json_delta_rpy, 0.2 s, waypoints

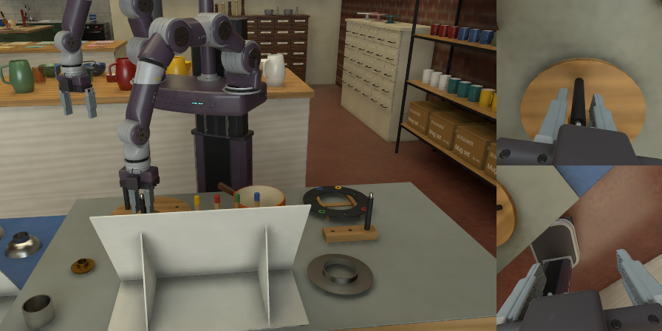R 318 -280 290, 0 1 -100, 0 -100 -1, 94. L 487 77 94, 0 0 -100, 22 -98 0, 31. Base. Camera 1298 762 645, -84 -38 -38, -41 91 -1

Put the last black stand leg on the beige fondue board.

{"right": {"position": {"x": 0.0, "y": 0.1, "z": 0.0}}, "left": {"position": {"x": -0.2, "y": 0.0, "z": 21.5}}, "base": {"forward": -0.1, "left": 0.0, "turn_left": 0.0}}
